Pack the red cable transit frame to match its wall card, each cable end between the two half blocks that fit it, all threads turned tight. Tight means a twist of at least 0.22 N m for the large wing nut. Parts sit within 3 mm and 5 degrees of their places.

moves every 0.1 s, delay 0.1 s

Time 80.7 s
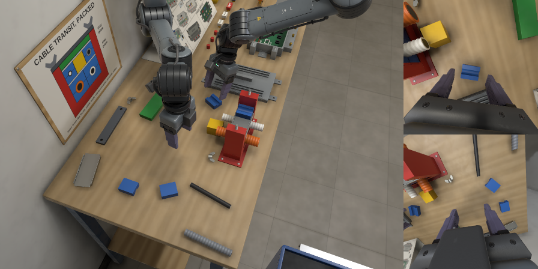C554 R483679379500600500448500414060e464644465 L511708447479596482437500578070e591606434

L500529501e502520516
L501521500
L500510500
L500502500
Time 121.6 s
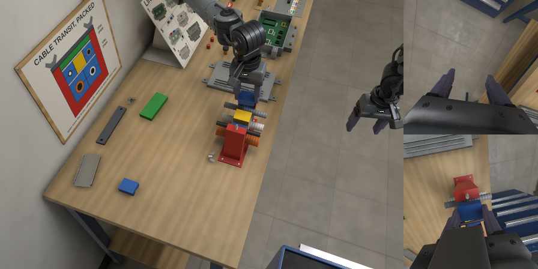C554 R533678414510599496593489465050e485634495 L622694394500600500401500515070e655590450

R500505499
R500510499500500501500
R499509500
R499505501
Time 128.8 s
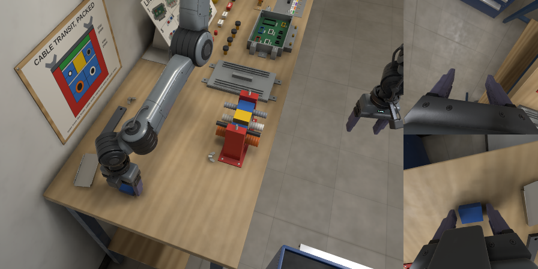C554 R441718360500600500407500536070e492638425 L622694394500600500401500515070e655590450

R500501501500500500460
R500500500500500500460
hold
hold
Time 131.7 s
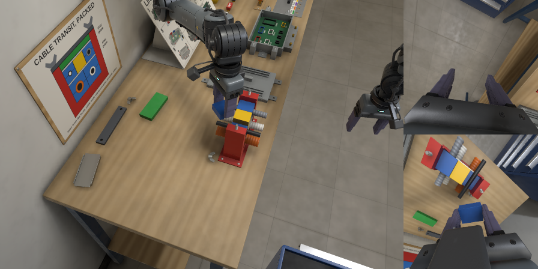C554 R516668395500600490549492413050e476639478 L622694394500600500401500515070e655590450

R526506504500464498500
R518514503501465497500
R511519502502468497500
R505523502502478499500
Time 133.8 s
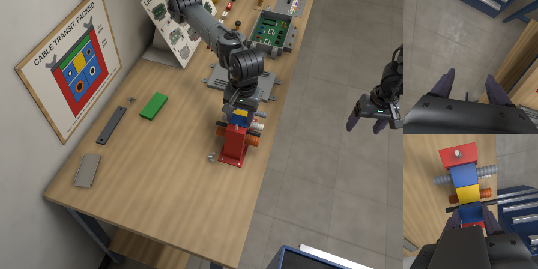C554 R526685397501600500593499464050e486641478 L622694394500600500401500515070e655590450

R500510499
R500507499
R500505499
R499503499
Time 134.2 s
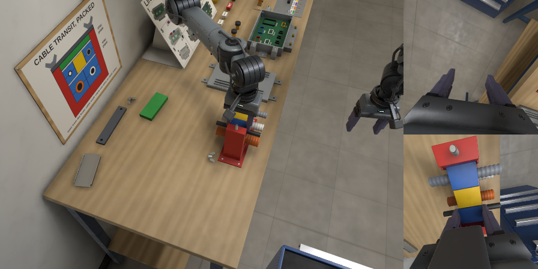C554 R527690397500600500593500464050e485641477 L622694395500600500401500515070e655590450

hold
hold
R499502500500500500528
hold
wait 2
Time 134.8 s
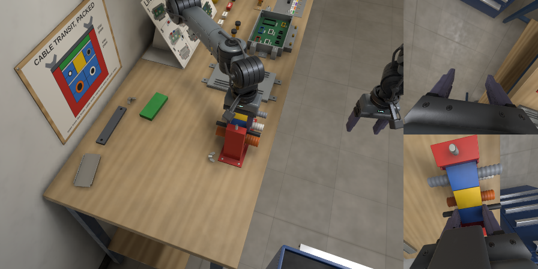C554 R527690397500600500593500464050e486641478 L622694395500600500401500515070e655590450

R500501500
hold
R500492500
R499479500500501500500e495501495
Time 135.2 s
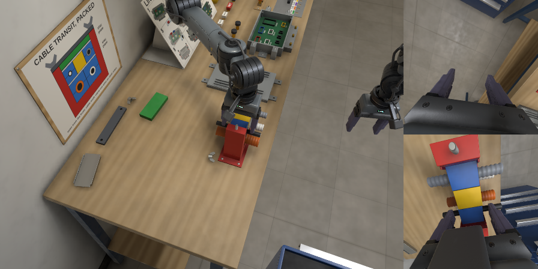C554 R526690397500600500593500464078e485641477 L622694394500600500401500515070e655590450

R490470498500507500500e494501496
R477467495500516500500e497500499
R463476493500525500500
R453491492500533500500
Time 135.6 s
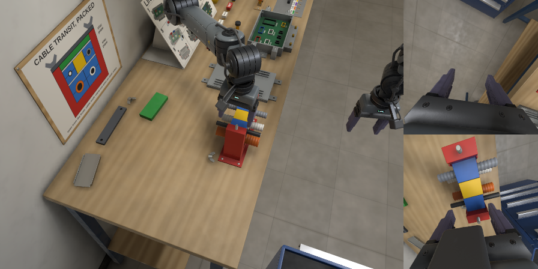C554 R519678395500600499586500449078e484641477 L622694394500600500401500515070e655590450

R448503491501537500500
R446508490500537500500
R446510489500537501500
R445512490500538501500
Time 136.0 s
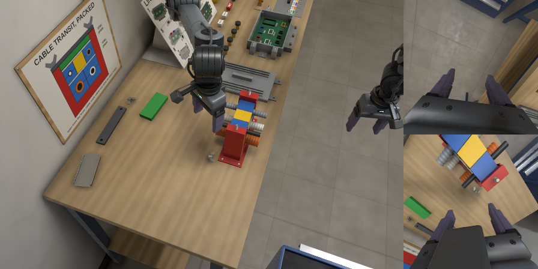C554 R496679392501600500547500412078e487641479 L622694394500600500401500515070e655590450

R445514489500538501500
R446515490500538501500e502503484
R446516490500538501500e500504480
R445518489500537501500e500504476
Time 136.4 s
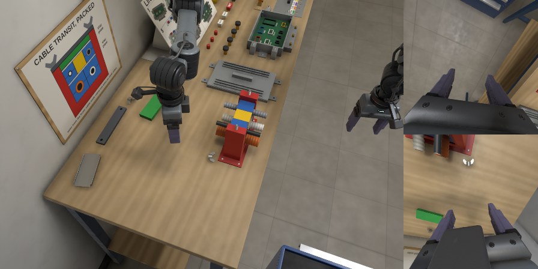C554 R476684389500600500498500400078e489642475 L622694395500600500401500515070e655590450

R445519489500537501500e499504472
R445518489500538501500e497503468
R445519490500538500500e494502465
R445519490500538501500e492499461
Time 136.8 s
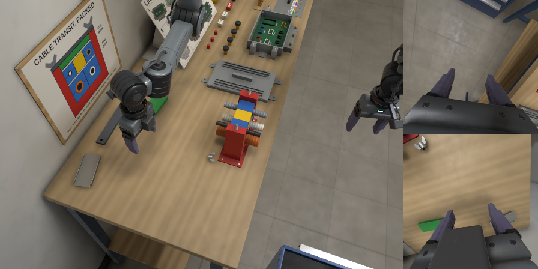C554 R452692385500600500444500417078e489643463 L622694394500600500401500515070e655590450

R445518489500538501500e490496458
R445518489500537501500e488493454
R446518489500536501500e485490451
R448518490500536501500
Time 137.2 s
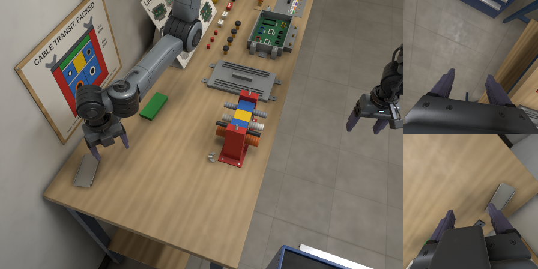C554 R425701380501600500406501467078e483641439 L622694394500600500401500515070e655590450

R455515492500531501500
R466511494500523501500
R479507496500514501500
R491503497500506501500
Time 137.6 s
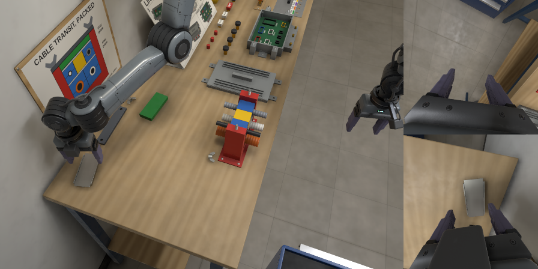C554 R409706378501600499400501506078e477635426 L622694394500600500401500515070e655590450

R499501499
hold
hold
R499509500
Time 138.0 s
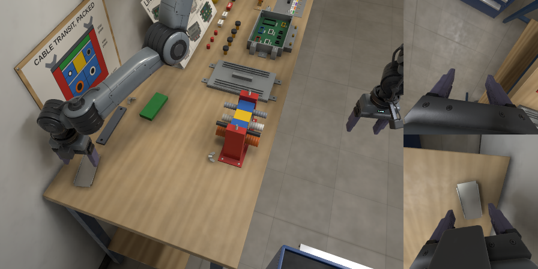C554 R407707377500600499401500511078e476634424 L622694395500600500401500515070e655590450

R500519500
R501523500
R500523499500500500500
R500521500
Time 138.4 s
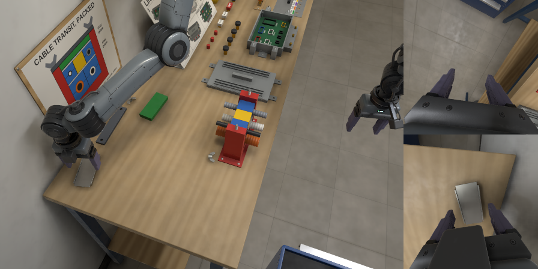C554 R407715377500600500401500511078e476633421 L622694394500600500401500515070e655590450

R501517500
R501509500
hold
hold
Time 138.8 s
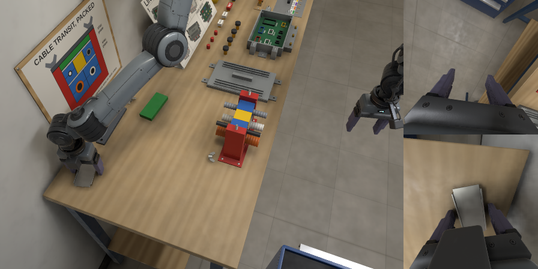C554 R407721377500600500401500511078e475632420 L622694395500600500401500515070e655590450

hold
R500500500500500500460
R499500500500500500460
R499500500500500500460
R500500500
R501500500500500500460
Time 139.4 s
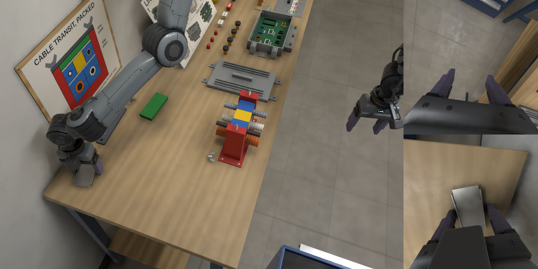C554 R407721377500600500401500511060e475632420 L622694394500600500401500515070e655590450

R500500500500500500490
R500498500500499500490
R501487501500496500490
R504474502501491500500
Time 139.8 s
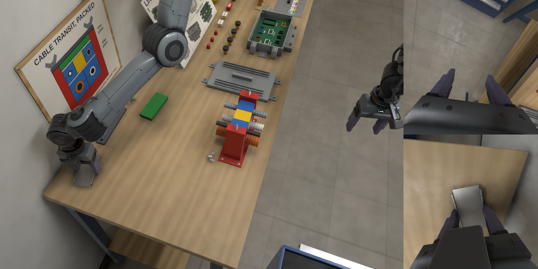C554 R407721377500600500401500511057e475632420 L622694395500600500401500515070e655590450

R512462503501481501500
R522456504501473502500
R534458507501468501500
R542464509502466501500
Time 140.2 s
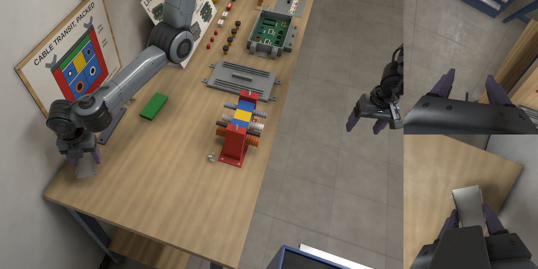C554 R412705378498600501401498484057e479638432 L622694394500600500401500515070e655590450

R547469510502465502500
R550473511502464502500e500505548
R551477511501464501500e500502543
R551479511501463501500
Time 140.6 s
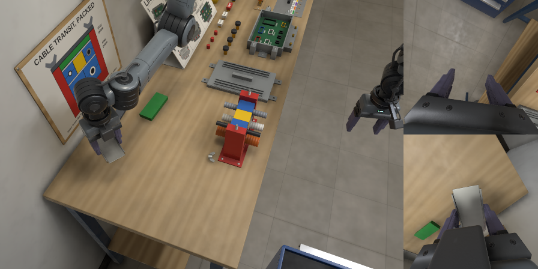C554 R432691382494600501423496437057e481642455 L622694395500600500401500515070e655590450

R551482511500463502500
R551484511500464502500
R552486511500463501500
R552487511499463500500e506494529
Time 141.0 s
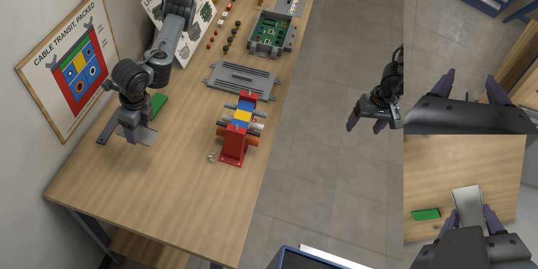C554 R458682387491600497475495403057e483641475 L622694395500600500401500515070e655590450

R553489512499463500500
R554490513499463500500
R555491513499464499500
R556493513499465498500
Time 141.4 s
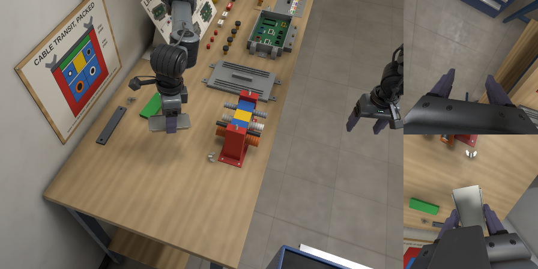C554 R478678392493599492523494403057e483638484 L622694395500600500401500515070e655590450

R556494514499466498500e496495513
R557495514499467498500e492496507
R556497515500469498500
R557499515501471498500
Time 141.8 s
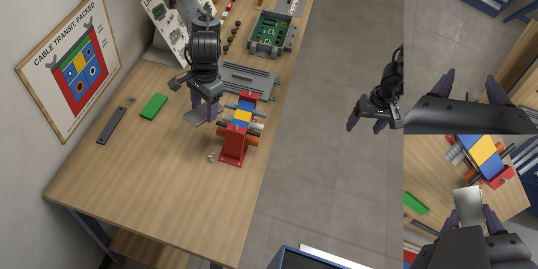C554 R506675399501599489572492431057e480636489 L622694395500600500401500515070e655590450

R554501515501474497500
R548505513500477497500
R532512509500485498500
R514518503500493499500
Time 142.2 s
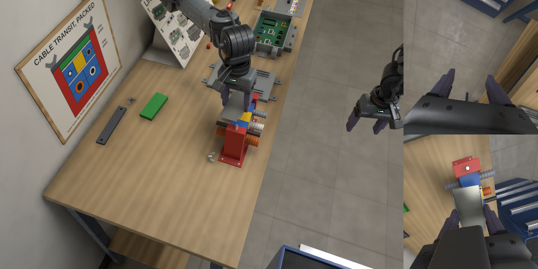C554 R526676404508599492591490459057e480637487 L622694395500600500401500515070e655590450

R504513500
hold
hold
hold
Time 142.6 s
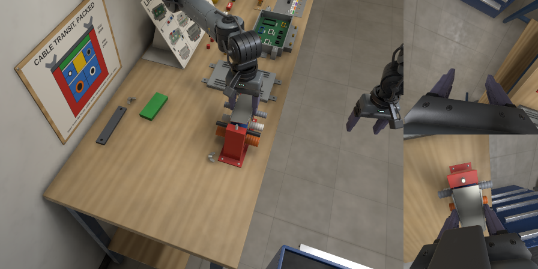C554 R530681405509599492593489465057e482637488 L622694395500600500401500515070e655590450

hold
hold
R500500499
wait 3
R500503500
R500507500
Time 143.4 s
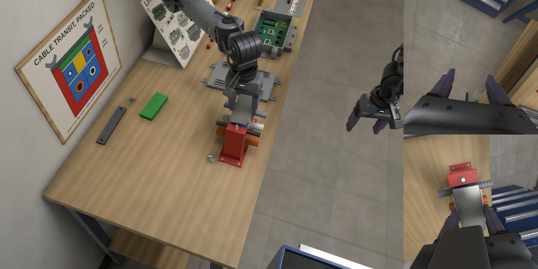C554 R530682405509599492593489465057e482637488 L622694394500600500401500515070e655590450

R500506502
R501502502
R501503501501500499500
R500505500503500499500
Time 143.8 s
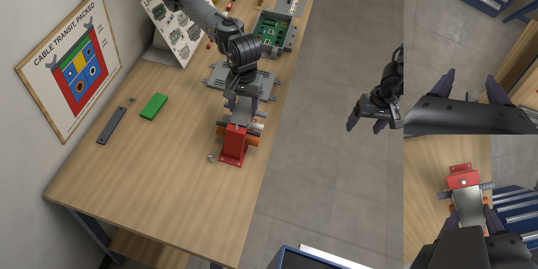C554 R530684406509599493593489465057e483636489 L622694394500600500401500515070e655590450

R500505500503500499500
R499504499
R498502500501500500500
R497501500
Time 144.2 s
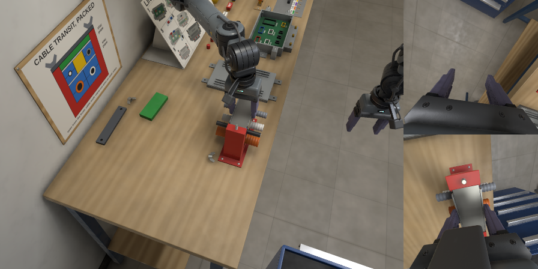C554 R530686406510599496593489465057e487637490 L622694395500600500401500515070e655590450

R498501500501500502500
R499502500501500505500
R499504500501500504500
R499504500501500502500
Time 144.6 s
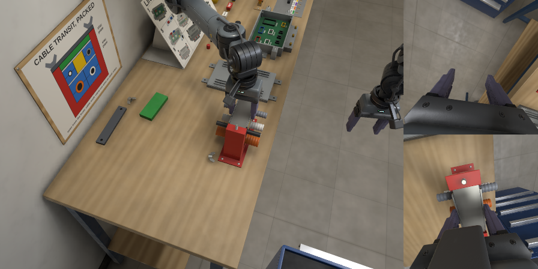C554 R530687406506600498593493464057e483638486 L622694394500600500401500515070e655590450

R500503500
R501502499500500501500
R501503499501500503500
R500503500502500505500
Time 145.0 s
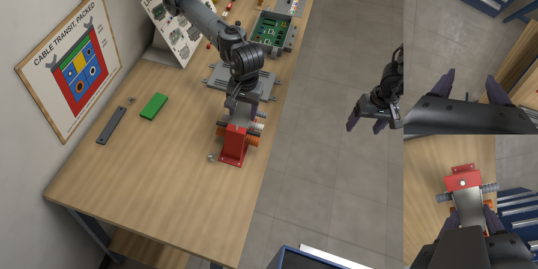C554 R530688406503600499593497464057e481638483 L622694395500600500401500515070e655590450

R500501500501500504500
R500501500
hold
hold
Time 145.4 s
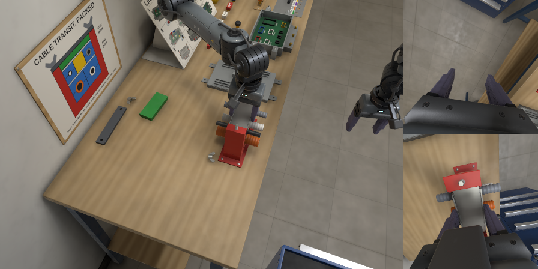C554 R530689405500600500593500464057e479639480 L622694394500600500401500515070e655590450

R500501500500500500513
hold
hold
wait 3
R499492500
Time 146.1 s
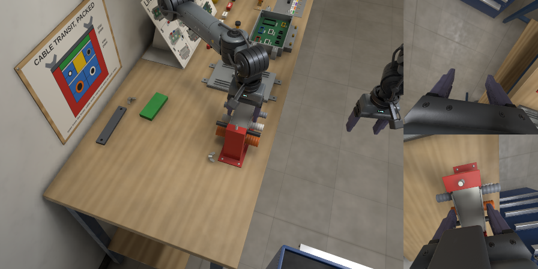C554 R530689405500600500593500464070e479639480 L622694394500600500401500515070e655590450

R499479499500501500500
R499471495500509500500
R497472488500523500500e498504482
R495480482500533500500
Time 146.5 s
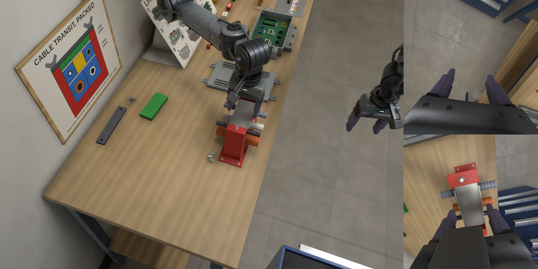C554 R529680404500600500589500454070e479640476 L622694395500600500401500515070e655590450

R494490480500537500500
R495496481500538500500
R495498481500538500500
R494498480500539500500
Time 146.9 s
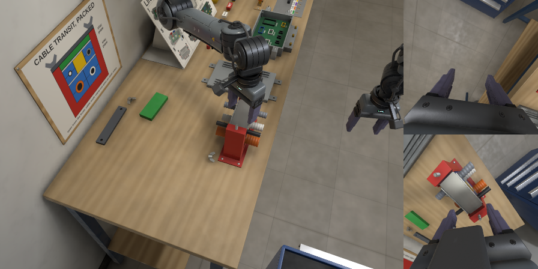C554 R527676397500600500557500418070e479641470 L622694395500600500401500515070e655590450

R494497480500539500500
R494497480500538500500
R495498481500537500500e497500478
R496504485500530501500
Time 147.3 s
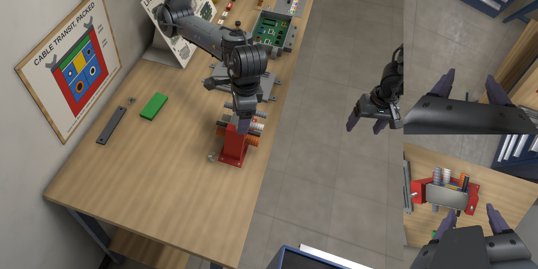C554 R525674388500600500501500400070e480642462 L622694394500600500401500515070e655590450

R497513490500519501500
R498515496500509500500
R500508499
R500502500
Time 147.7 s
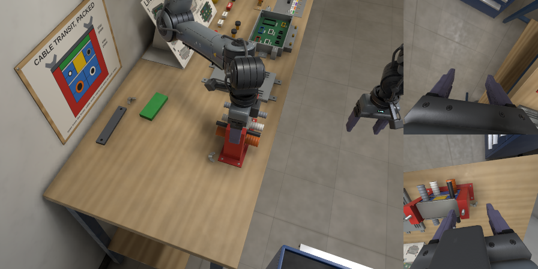C554 R523679383500600500469500405070e480642458 L622694395500600500401500515070e655590450

hold
R500500500500500500500
R500497500 L500498500
R500491500e500491500 L500491500e500491500
R500483500e501482501 L500483500e500482500
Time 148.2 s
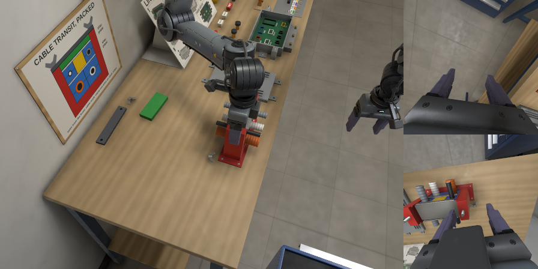C554 R523678383500600500469500405070e480641458 L622693395500600500401500515070e655589450

R501480500e501478501 L500479499e499479500
R500483500e501481501 L500482500e499482500
R500489500e500488500 L500489500e500488500
hold
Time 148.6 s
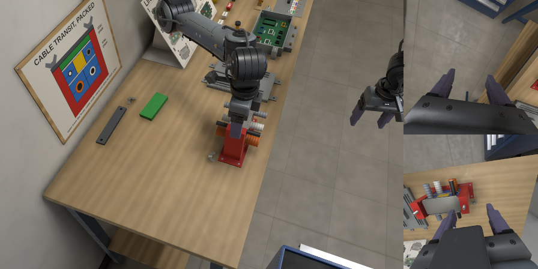C554 R523671383500600500469500405070e480634458 L622686394500600500401500515070e655582450

hold
hold
L500499500
hold
B499500497
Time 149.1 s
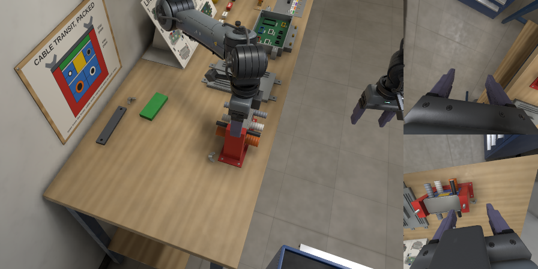C554 R523670383500600500469500405070e480633458 L622685395500600500401500515070e655581450

B498501489
B497502477
B495503464
B494504452
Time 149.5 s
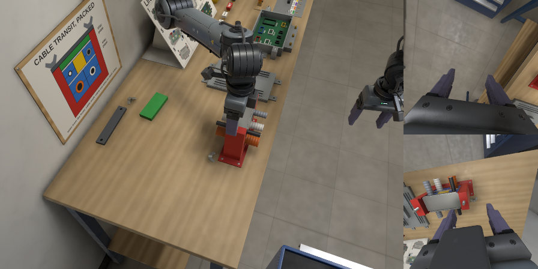C554 R520670385500600500466500406070e479633461 L618685393500600500402500518070e653581447

B492506443
B491507435
R500500501 B490507430
B490507426
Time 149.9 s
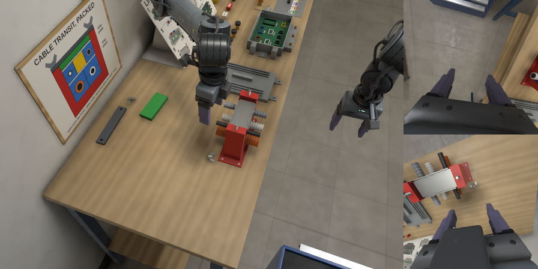C554 R500670397500600500448500415070e475633483 L598685386500600500407500537070e641581430

B490507426
B491507427
B491507431
B492506437
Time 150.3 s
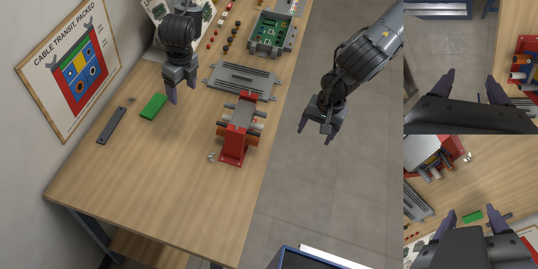C554 R482670414500600500432500426070e474633500 L576685383500600500416500555070e629581419

B493505445
B494504456
B495503467
B497502479
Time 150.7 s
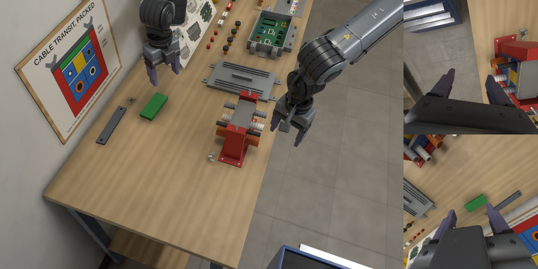C554 R469670431500600500420500440070e478633518 L556685384500600500428500569070e614581409

B499501491
hold
hold
hold
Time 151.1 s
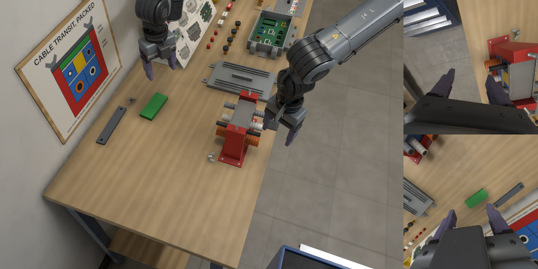C554 R468670434500600500418500442070e478633520 L553685384500600500430500571070e613581409

hold
R498506501500490500500 L510505498
R496513503500480500500 L521511497
R495519505500471500500 L531516496
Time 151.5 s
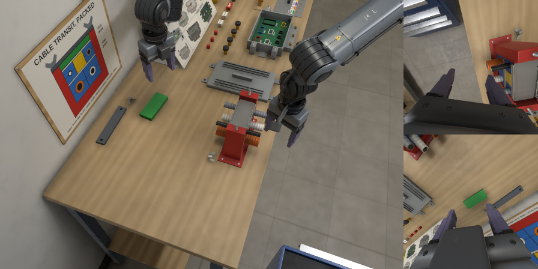C554 R467672434500600500428500431070e481633520 L558687383500600500430500571070e616582409

R493522505500465500500 L532518495
R492523505500463500500 L528515496
R492523505500462500500 L521511497
R492523506500461500500 L511506498
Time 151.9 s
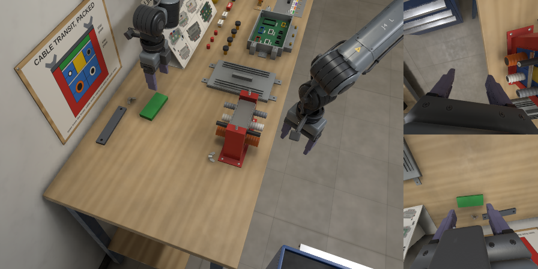C554 R464681436500600500468500405070e489634522 L569693381500600500430500571070e622583410

R492523506499462500500
R491523505499462501500
R492524505500462501500
R492524505500462500500
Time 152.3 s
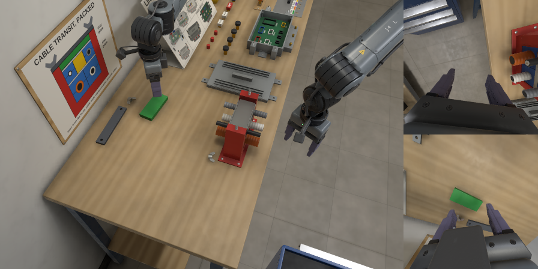C554 R460693439500600500533500406070e497634522 L570694381500600500430500571070e624584411

R492523505500462500500
R492522505500463500500
R491521505500465500500
R494517504499472500500e489501500
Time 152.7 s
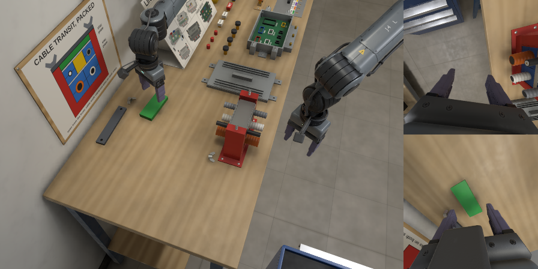C554 R456703441500600501578500438070e497634520 L570694381500600500430500571070e624584411

R496512503499480500500
R497506502500489500500
hold
hold
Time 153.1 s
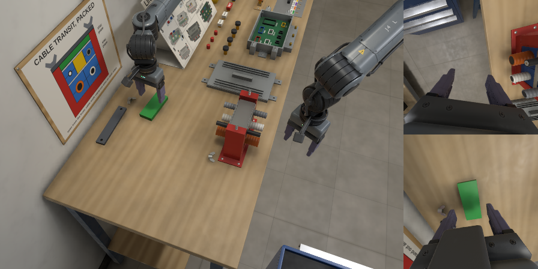C554 R455706442500600500589500455070e493634520 L570694381500600500430500571070e624584411

hold
hold
hold
R501500500
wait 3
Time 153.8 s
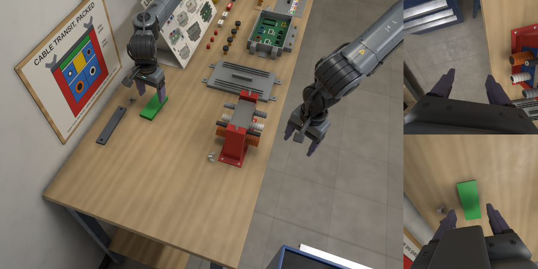C554 R456706442500600500589500454070e493634520 L570694381500600500430500571070e624584411

R500509500
R500518500e484499501
R500523501e480499501
R499523501e484499500
